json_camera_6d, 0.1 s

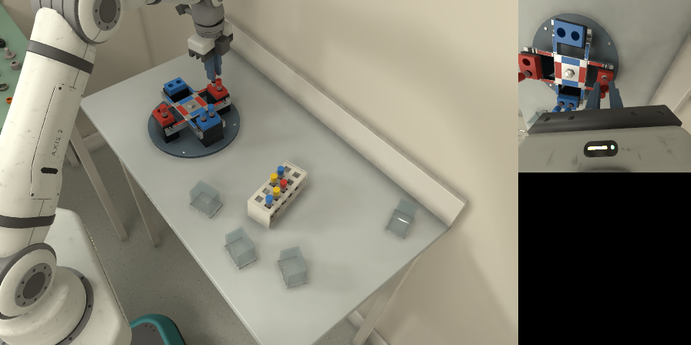R -114 -253 1080, -1 62 79, 57 -64 51, 14. Base. Camera 818, 1 -62 -79
{"arm": {"position": [-0.114, -0.253, 1.080], "rotation": [-0.819, -0.454, 0.349, 0.573, -0.643, 0.508], "gripper": 0.014}, "base": [0.000, 0.000, 0.000]}

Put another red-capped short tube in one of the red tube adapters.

{"arm": {"position": [-0.114, -0.246, 1.089], "rotation": [-0.819, -0.455, 0.349, 0.573, -0.644, 0.507], "gripper": 0.008}, "base": [0.000, 0.000, 0.000]}
